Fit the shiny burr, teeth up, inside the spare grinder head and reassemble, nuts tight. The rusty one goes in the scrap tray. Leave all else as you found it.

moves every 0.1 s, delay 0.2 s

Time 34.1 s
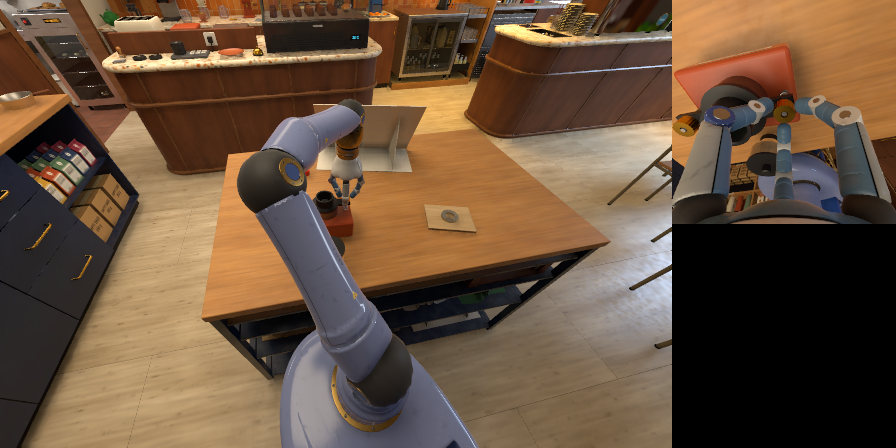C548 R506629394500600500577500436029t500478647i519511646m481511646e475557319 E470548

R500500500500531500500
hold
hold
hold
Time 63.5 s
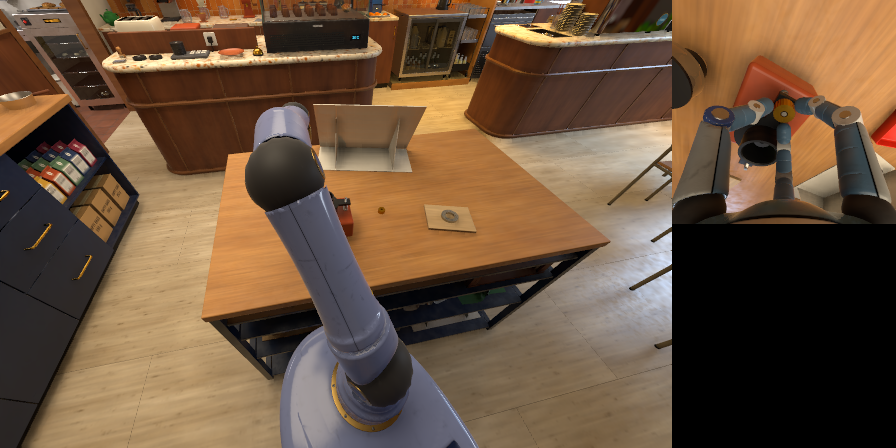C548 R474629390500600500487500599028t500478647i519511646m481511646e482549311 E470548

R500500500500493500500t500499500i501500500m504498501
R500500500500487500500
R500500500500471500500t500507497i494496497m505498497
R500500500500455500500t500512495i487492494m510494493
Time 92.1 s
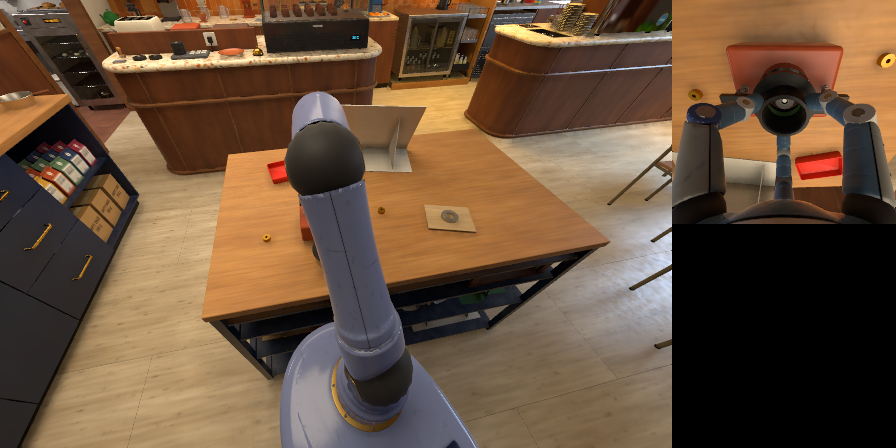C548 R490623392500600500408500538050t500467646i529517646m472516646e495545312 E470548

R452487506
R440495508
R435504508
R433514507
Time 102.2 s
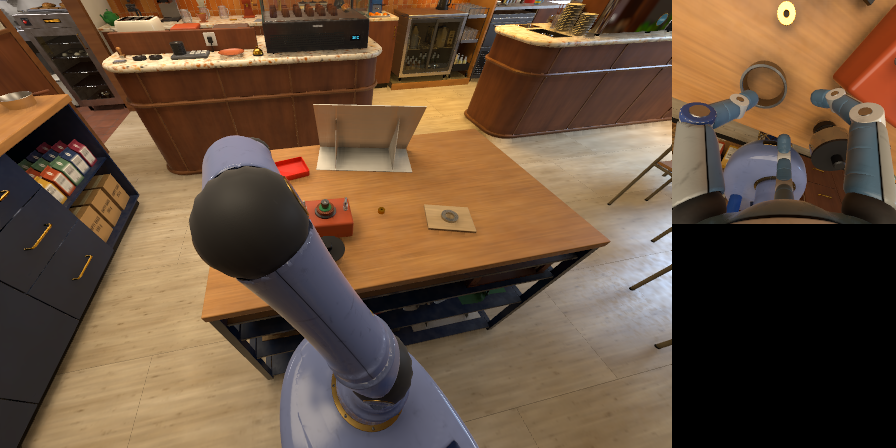C548 R458631360500600501599500511063t500462646i534520647m465520647e480541286 E470548

R544480545500534499500t500502499i496498499m504498499e489515534
R545487545500533500500t500506498i492495497m508495497e492518540
R541498541500529500500t500502500i497499500m503498500
R534508533501523500500t500503500i497498499m504498499
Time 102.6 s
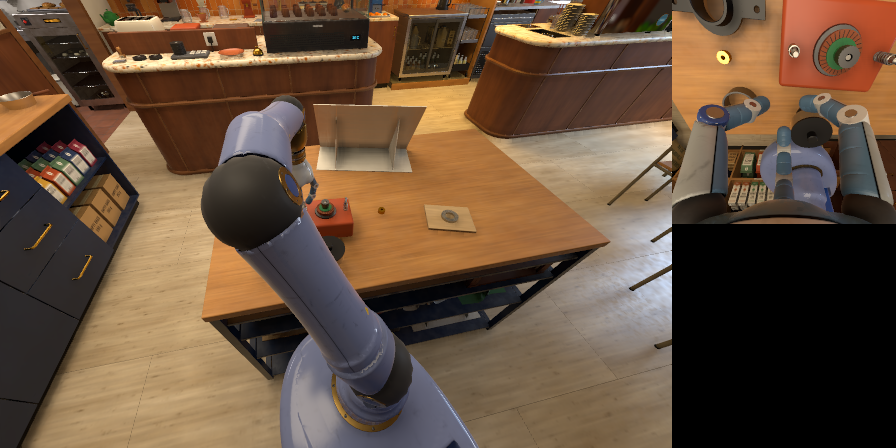C548 R476619377500600500593500462038t500474646i524513646m477514647e476546297 E470548

R521516521501514500500t500505499i494497498m507496498
R509519510501507500500t500499501i501501501m499500501
R502514503t500502499i497498499m503498499
Rt500498501i503502502m496502502
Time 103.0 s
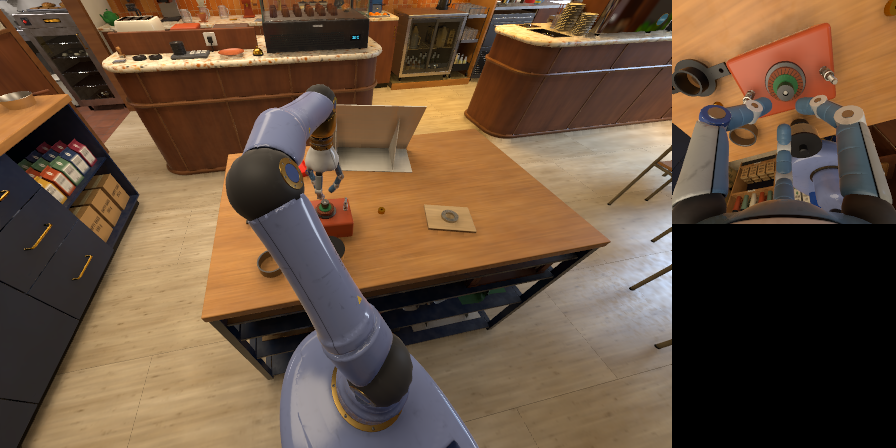C548 R490622392500600500574500433026t500478645i518510644m483510644e475554312 E470548

Rt500499501
hold
R500501499
R500508498
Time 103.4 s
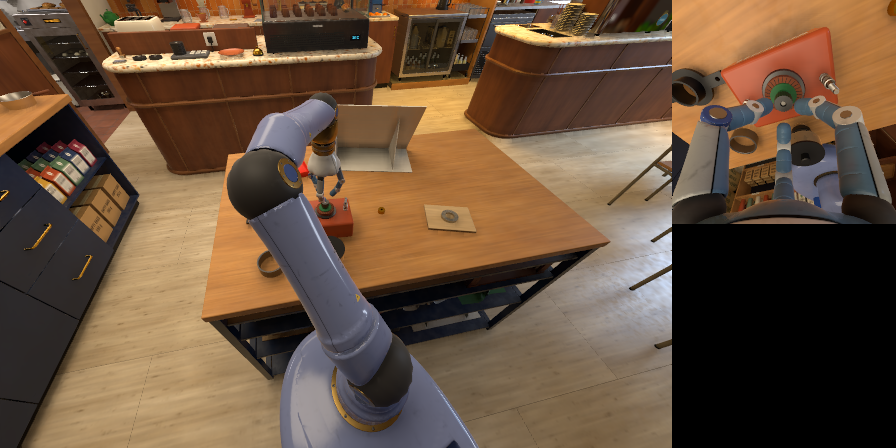C548 R490625392500600500573500432030t500476646i520512646m480511646e475554313 E470548

R500514498
R499516499500500499500
R500514499
R500507499
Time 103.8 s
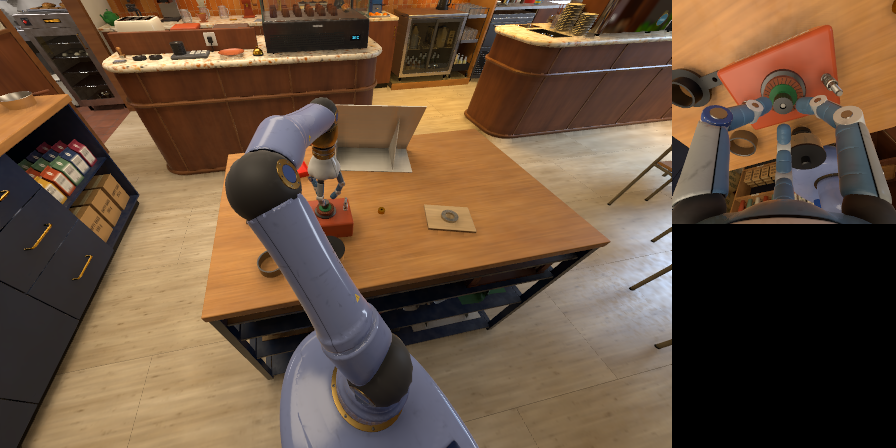C548 R490629391500600500573500432031t500476647i520512646m480512646e474555313 E470548

hold
R500500500
hold
hold
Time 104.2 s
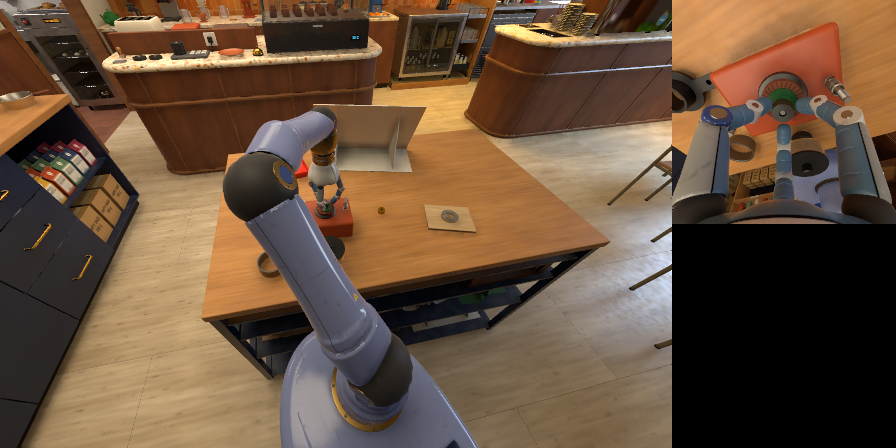C548 R490632391501600500573500432031t500476647i520512646m480512646e473555313 E470548

hold
Rt500505500i496498500m504498500
hold
Rt500505500i496498500m504498500
Rt500500499i496498500m504498500
Rt500500499i496497500m504498500
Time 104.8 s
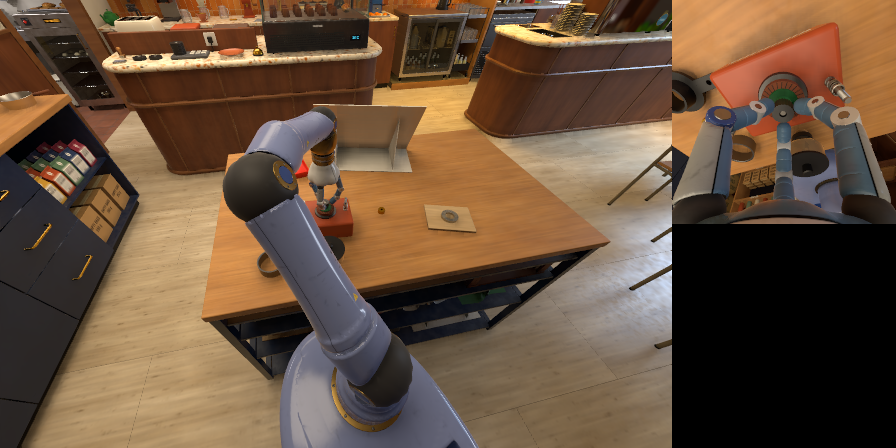C548 R490632391501600500573500432024t500480647i517510646m483510646e473555313 E470548

Rt500505498i496497498m504498498
Rt500512496i489493494m511494494
Rt500517493i483490489m517490489
Rt500516493
Ri483490490
hold
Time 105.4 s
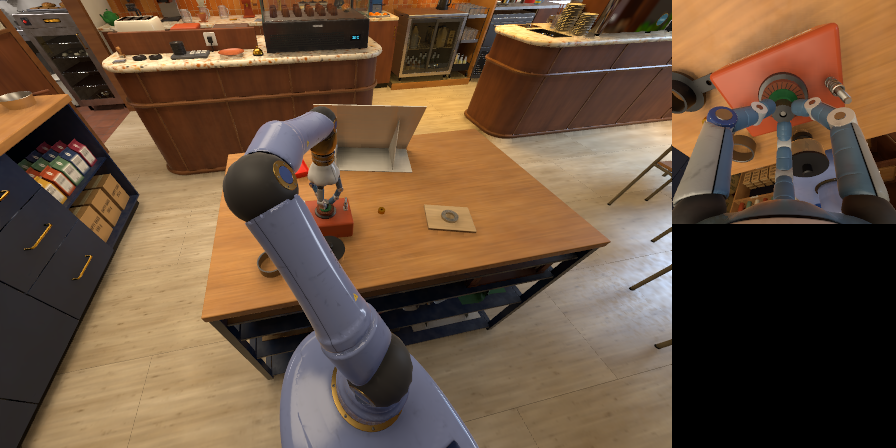C548 R490632391500600500573500432019t500481646i515509646m487508645e473555313 E470548

Rm515490491
hold
R500499500500498500500
R500499500500494500500
R500500499500490500500
R500500499500485500500
R500499499500479500500
R500499499499473500500t500517492i482487488m519490489
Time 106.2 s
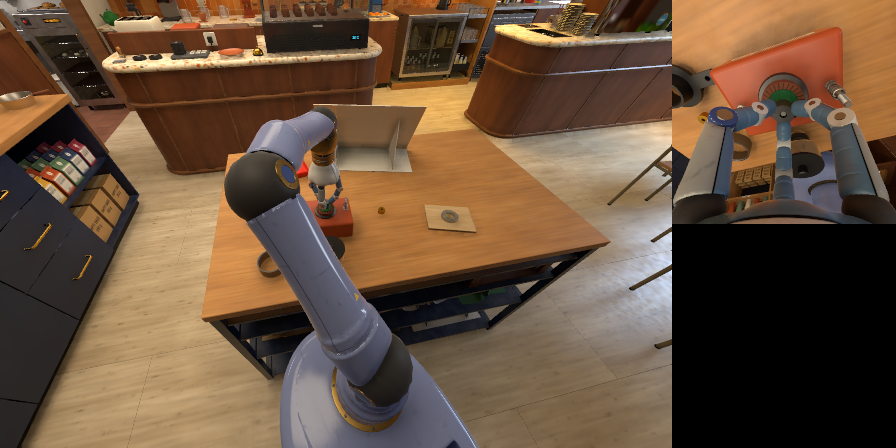C548 R490632391500600500579500438019t500482646i515510646m486508645e474554313 E470548

R500499499499463500500t500519490i480485486m521489486
R500499499500452500500t500521489i478484484m523488485
R500499499500446500500
R500499499500443500500e513493500
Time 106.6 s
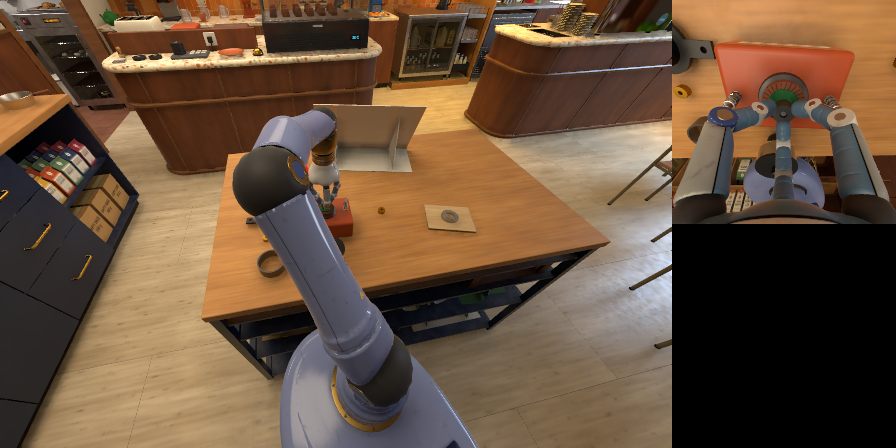C548 R490632391501600500597499474018t500482646i514510646m486507645e478552313 E470548

R500499499500443501500i477484483
R500499499499444500500
R500499499499443500500
R499499499500444500500
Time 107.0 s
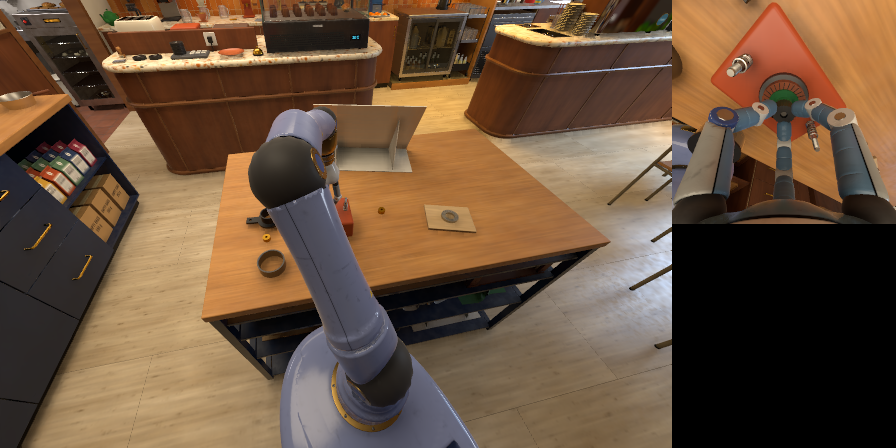C548 R490632392500600500579500561018t500483646i515510646m486508645e485549313 E470548

R499499498500443500500
R500499498500443500500i478483483m523486484
R500499499499443500500
R500499499499444500500e508498501
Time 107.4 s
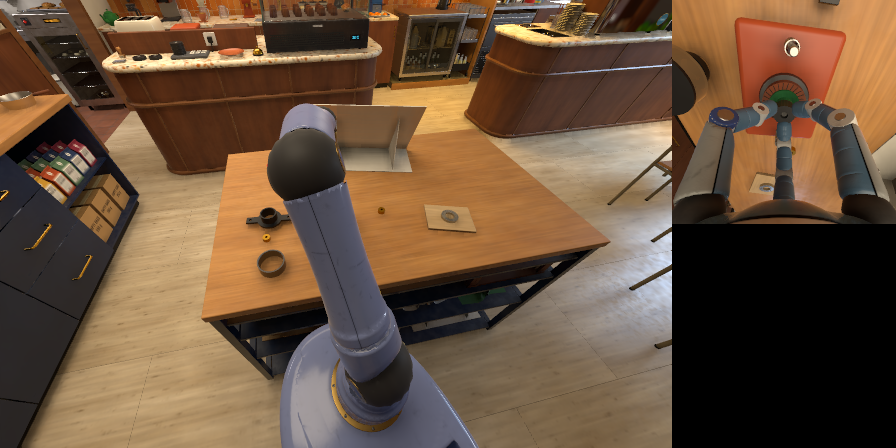C548 R490632392501600500518499598018t500483646i514511646m486509646e489547313 E470548

R500499498500444501500
R500499498500443501500
R500499498500443500500
R500499498500443500500
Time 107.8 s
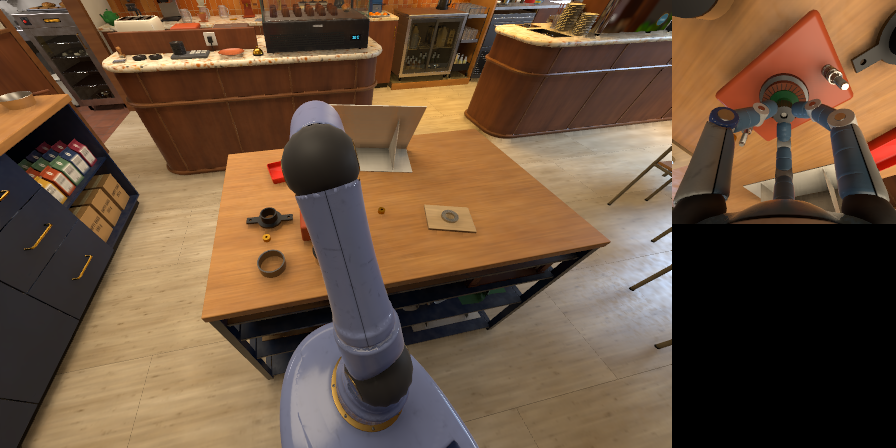C548 R490632392500600501431499573018t500483646i514510645m485508646e495545314 E470548

R500499498499443500500
R500499498499443500500
R500499498500444500500i479482484m525487483
R500499498500444500500
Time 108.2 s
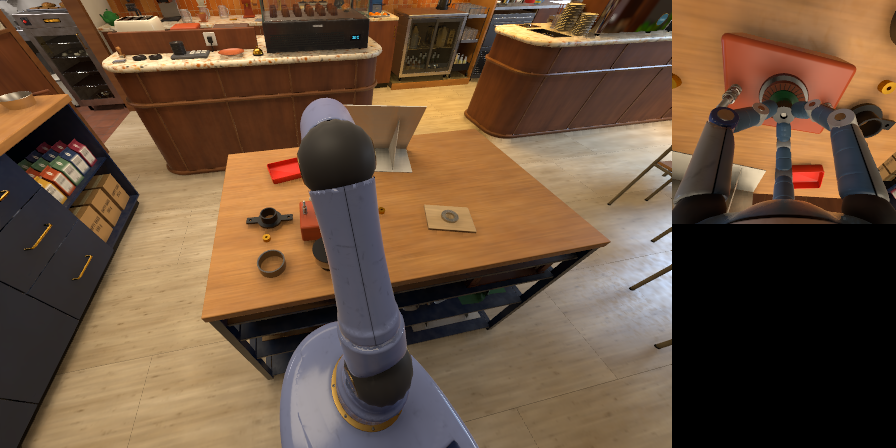C548 R490632392500600500400500507018t500483646i513510645m485508646e498545314 E470548

R500499498500444500500
R500499498500443500500e506499500
R500499498500455500500
R500499499500478500500
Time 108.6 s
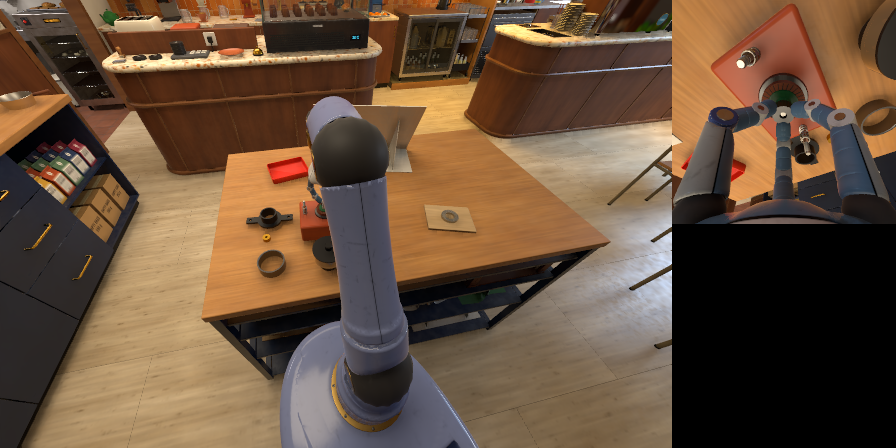C548 R490632391501600500427501432018t500482646i514509645m485508645e503544315 E470548

hold
R500499499499499500500
hold
hold
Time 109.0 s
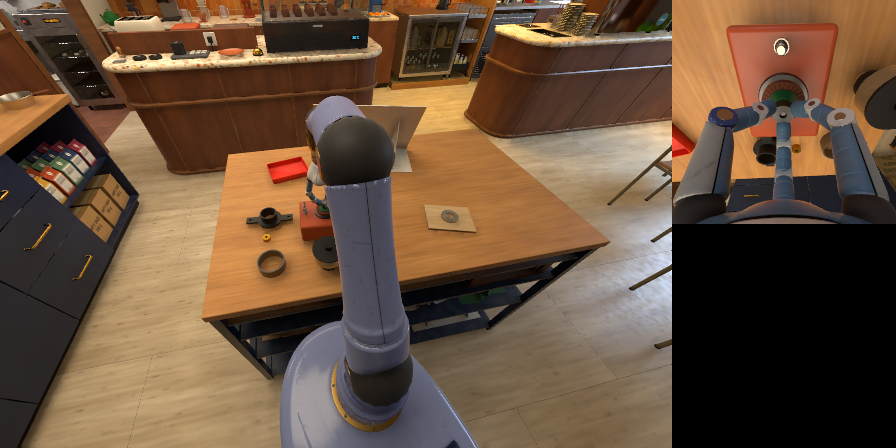C548 R490632392501600501460501409018t500482646i514509645m486508645e504544315 E470548

R500499499500503500500t500511495i489491493m513494493
R500499499500506500500t500500501i499500500m501500500
R500499499500514500500t500499500i501500500m499500500
R501499499500523500500t500499500i501501500m499500500
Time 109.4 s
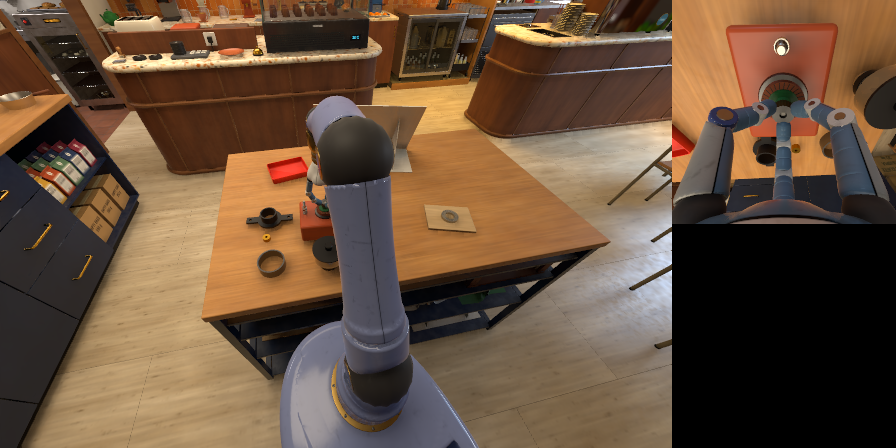C548 R490632391501600500459500409018t500482646i514509645m486508645e503544315 E470548

R501500499500538500500t500499499i501501500m498501500
R500500499500551500500t500498499i502502499
R500500500500557500500m498500499
R500500500500559500500i501501500
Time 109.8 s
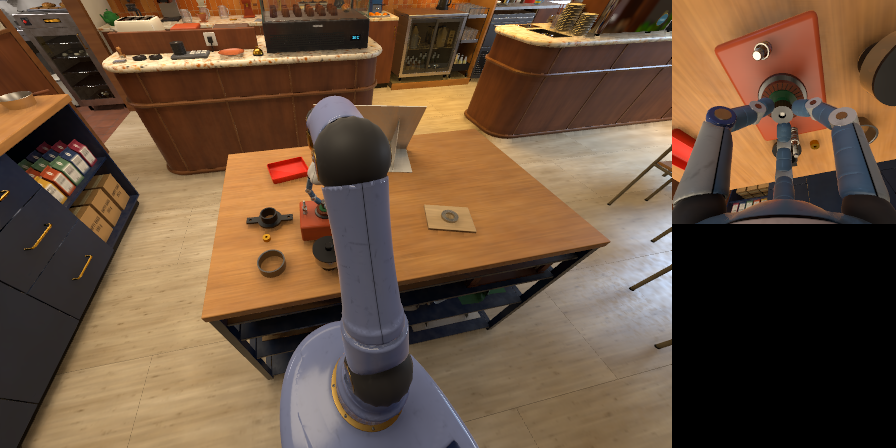C548 R490632391500600500423501436024t500479647i516510646m483510646e501544315 E470548

R501500500500560500500
R501500500500560500500m500499499e488502499
R500500500500559500500
R500499500500559500500m501498499
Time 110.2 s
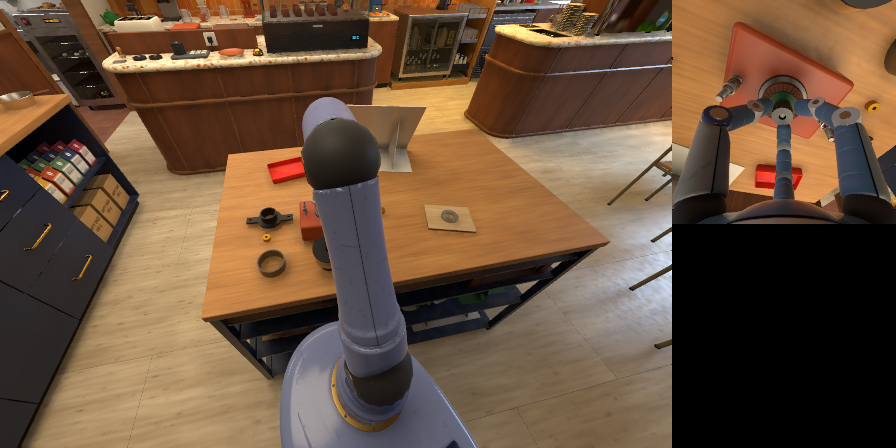C548 R490632391500600500402500518028t500477646i518512646m481511646e497545314 E470548

R500499500500558500500
R500500500500558500500
R500500500500559500500m501499500
R500500500500560500500e486504499
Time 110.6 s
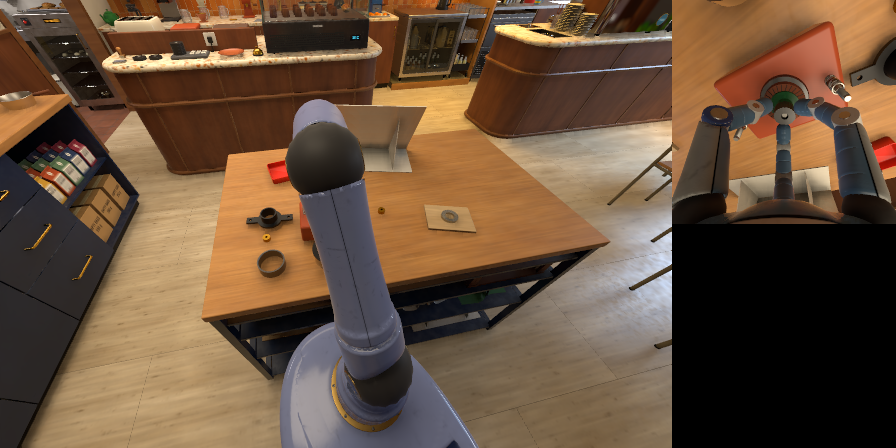C548 R490632391500600500442500581027t500477646i517511646m481510645e494545314 E470548

R500500500500560500500
R500500500500559500500
R501500500500558500500m501500500
R500500500500559500500
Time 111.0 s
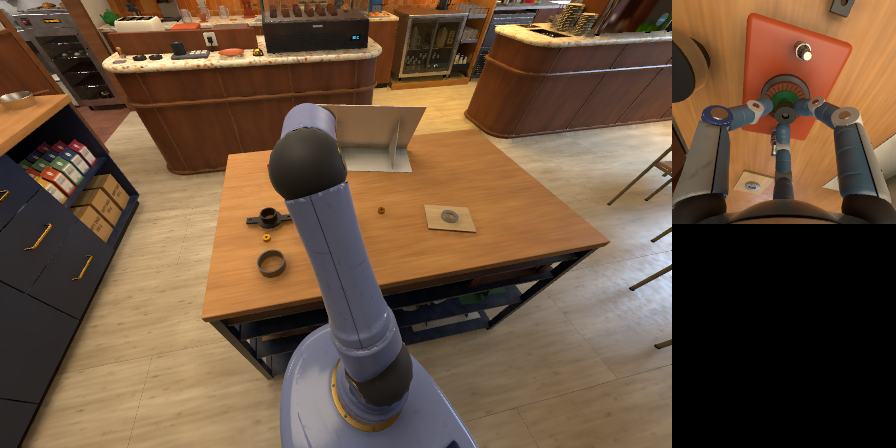C548 R490632391500600500536500593027t500477646i518511646m482509645e488548313 E470548

R500500500500559500500e484507498
R500500500500559500500
R500500500500559500500
R501500500500559499500i499499499
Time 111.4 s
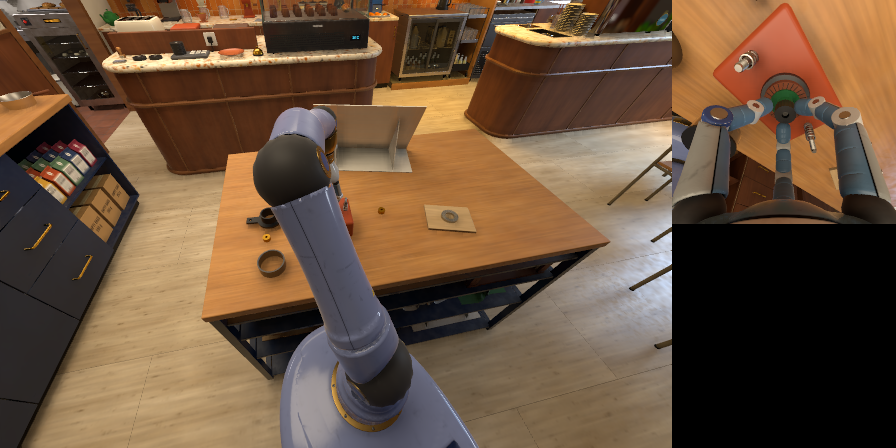C548 R490632391500600500591500542027t500477646i518512646m482509645e483549313 E470548

R501500499500559499500
R500500500500555500500i501500500m499501501e482511500
R500500500500534500500m498501501
hold
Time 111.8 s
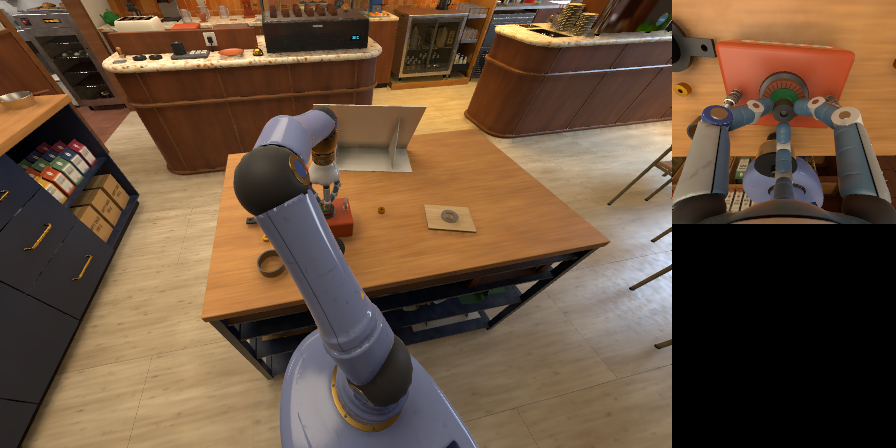C548 R490632391500600500590500457026t500477646i517511645m482509645e476553313 E470548

Ri502500501m498501501
R500500500500500500500i502500501
hold
Rm499501500
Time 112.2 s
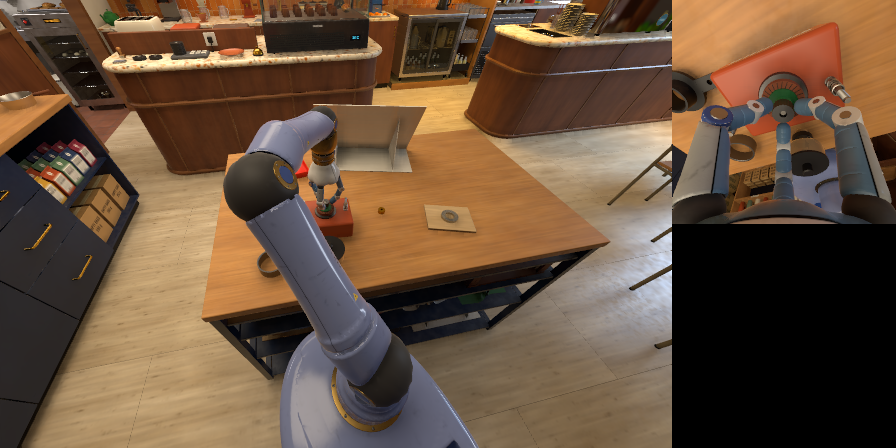C548 R490632391500600500573500432029t500477646i520511646m480511646e473555313 E470548

Rt500502500i498499500m503499500
R500500500500498500500t500504500i496498500m505498500
R500500500500497500500
R500499500500496500500t500504500i496498500m504498500
R500499500500496500500t500501500i499499500m501499500
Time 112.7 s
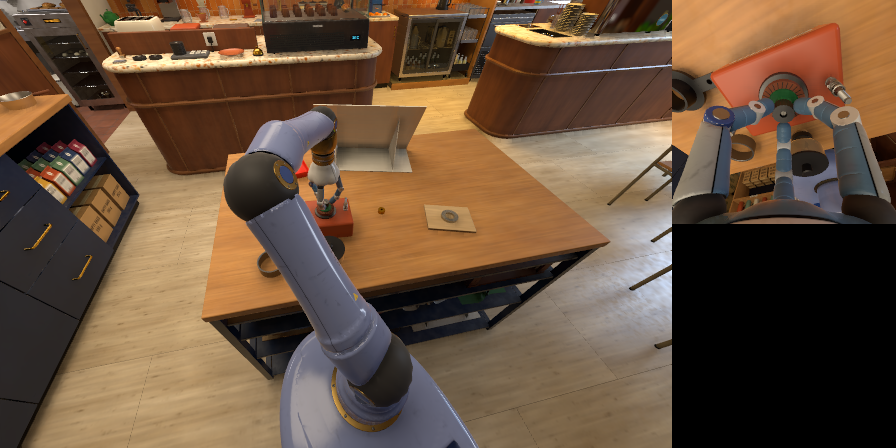C548 R490632391500600500575500433024t500480646i517510647m484509647e473555313 E470548

R500500499500493500500t500505497i493496496m507496496
R500500499500487500500t500510495i487492492m513493492
R500500500500471500500t500513494i484490491m516491491
R500499500500455500500m514493493
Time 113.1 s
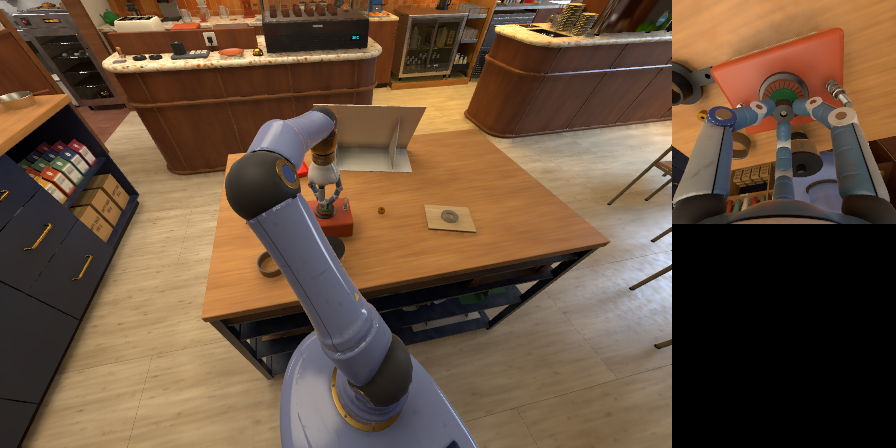C548 R490632391500600500580500440021t500480646i516510646m485508646e474555313 E470548

R500499500500446500500t500511495i486489492m514493493
R500499500500445500500
R499499500500445500500
R499499500500445501500
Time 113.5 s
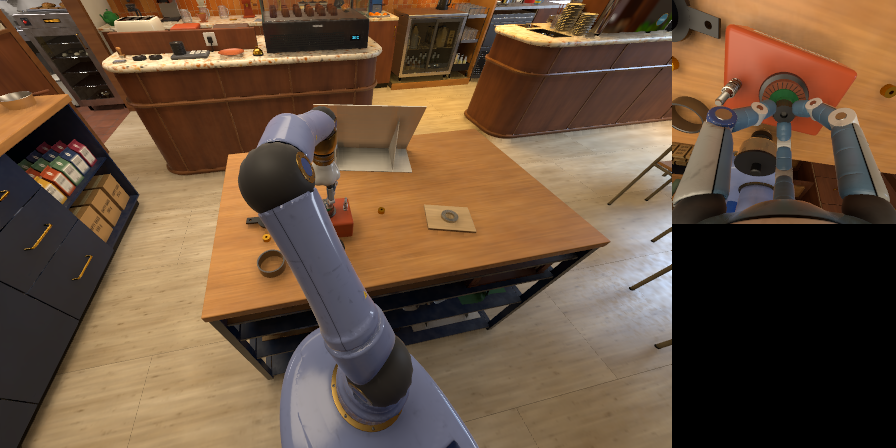C548 R490632391501600500600499503019t500482646i515510646m486508646e479551313 E470548

R499499499500445501500e512495500
R499499499500445500500
R499499499500445500500
R499499499499445500500i486487491m514492492
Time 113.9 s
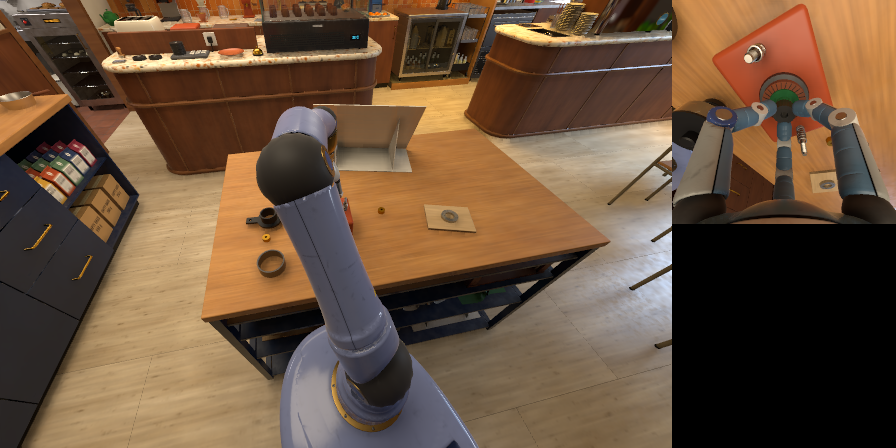C548 R490632391500600500567499575019t500482645i515510646m486508646e485548313 E470548

R499499499499445500500
R499499499500445501500
R499499498500445501500
R499499498500445500500
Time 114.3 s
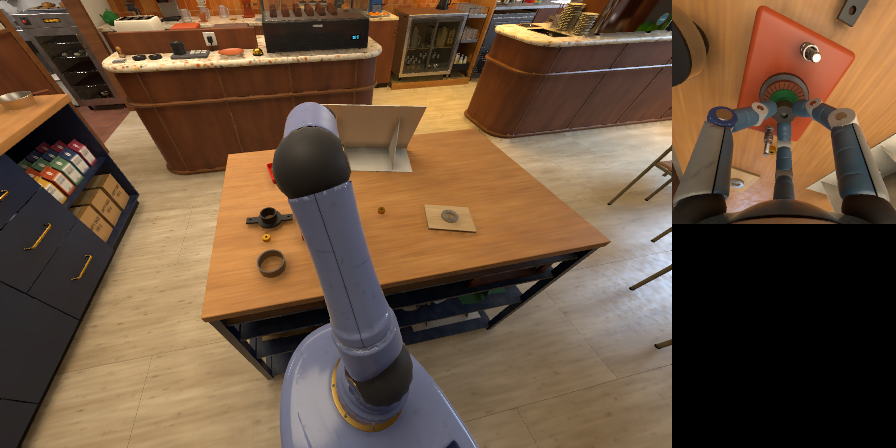C548 R490632392501600500491500600019t500482645i515510646m485508646e490547313 E470548

R499499498499445500500
R499499498499445500500
R500499499500445500500i488487491m517493491e506499501
R500499499500445500500
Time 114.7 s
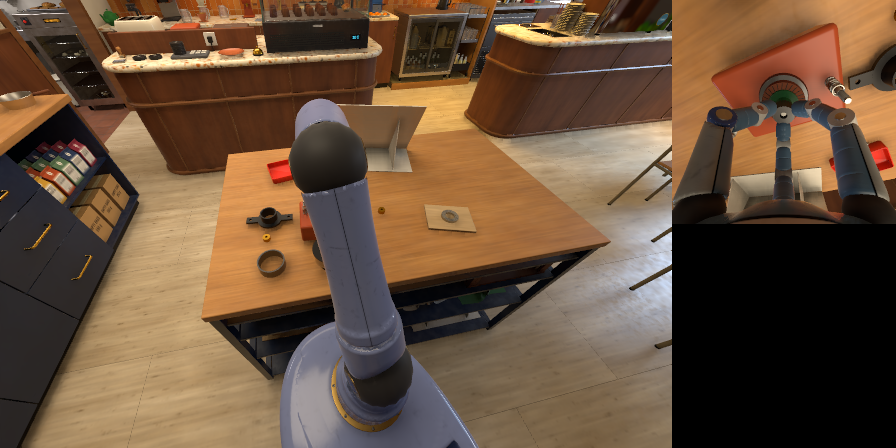C548 R490632392500600500421500562019t500482646i514510646m485508646e495545314 E470548

R500499499500445500500
R500499499500444500500
R500499499500445500500i488489492m515494492
R500499499499446500500
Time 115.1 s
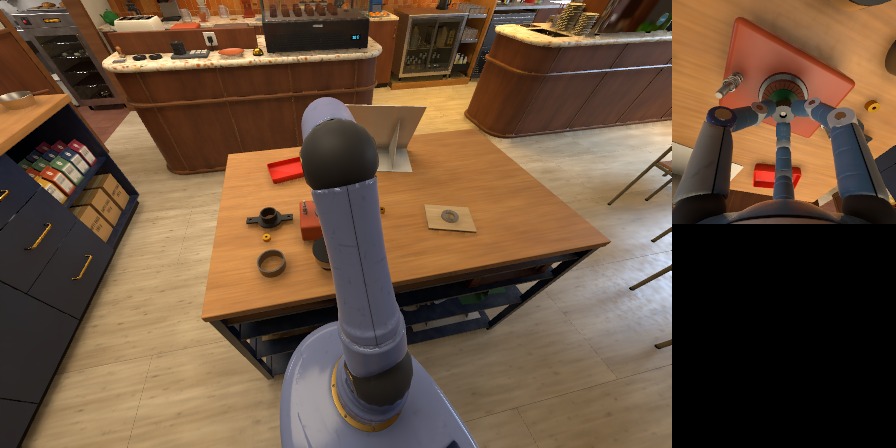C548 R490632392500600501401500484019t500481646i515509646m485508646e499545314 E470548

R501499499500445500500
R501499499500449500500
R500499500500468500500
R500499500500488500500
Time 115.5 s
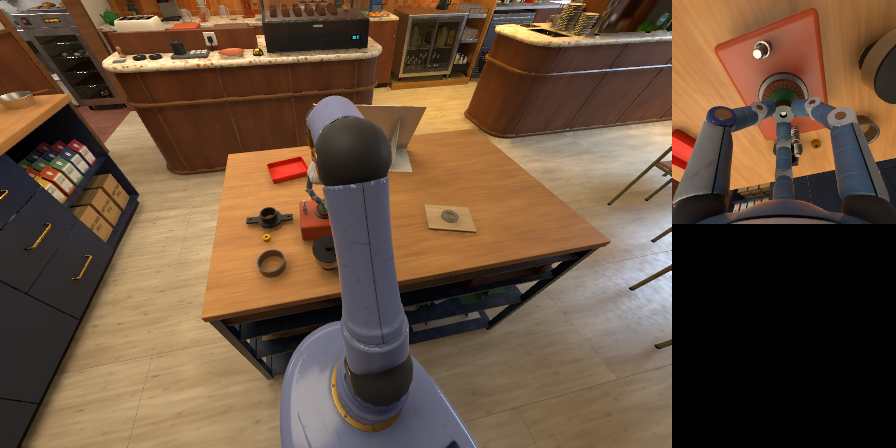C548 R490631392500600500443500418019t500481646i515509646m486508646e503544315 E470548

hold
hold
hold
hold
hold
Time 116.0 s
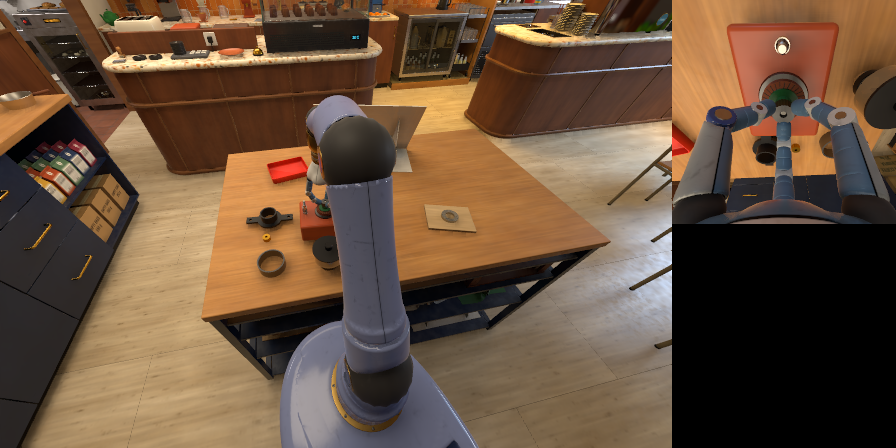C548 R490632392500600500460500408019t500481646i516509646m486508646e504544316 E470548

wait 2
R501499500500503500500t500506498i493494497m507497497
R501499500500506500500t500499500i499500500m501500500
R501499500500513500500i501500500m499500500
R501499500500523500500t500498500i501501500m499500500
R500499500500539500500i502501499m498500499
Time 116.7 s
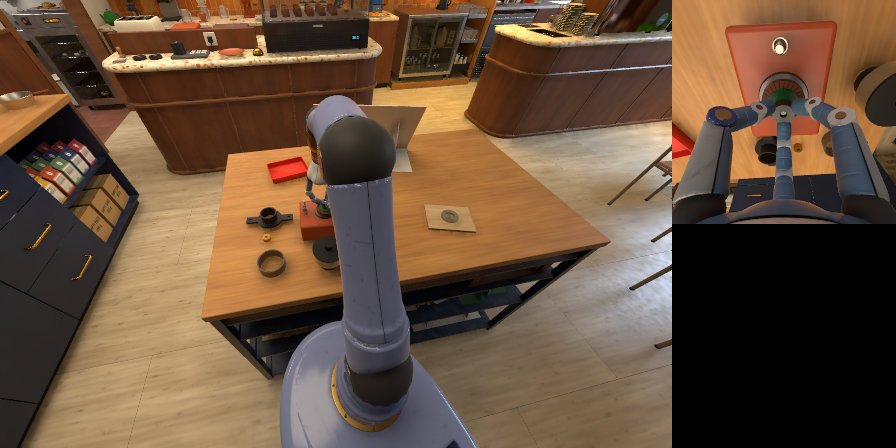C548 R490631392500600500454500411022t500480646i517509647m485509646e504544315 E470548

R500500500500551500500t500498499m499500499
R500500500500557500500t500499500m499500499e488501498
R500500500499559500500
R500500499499560500500
